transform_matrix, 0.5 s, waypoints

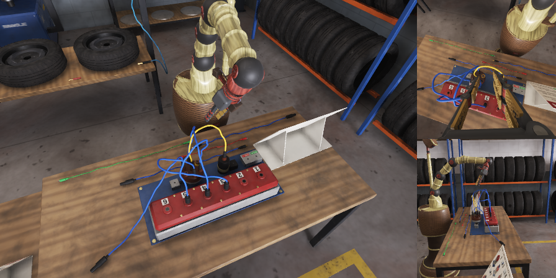R 564 -227 455, -46 -11 -88, -22 98 0, 36. Base. Camera 1128 -549 1059, -58 31 -75, 46 89 1
matrix: -0.860 -0.222 -0.460 0.564 -0.195 0.975 -0.106 -0.227 0.472 -0.001 -0.882 0.455; gripper: 0.036
base: 0.000 0.000 0.000

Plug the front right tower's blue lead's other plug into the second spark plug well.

matrix: -0.883 -0.184 -0.431 0.561 -0.164 0.983 -0.083 -0.233 0.439 -0.003 -0.898 0.467
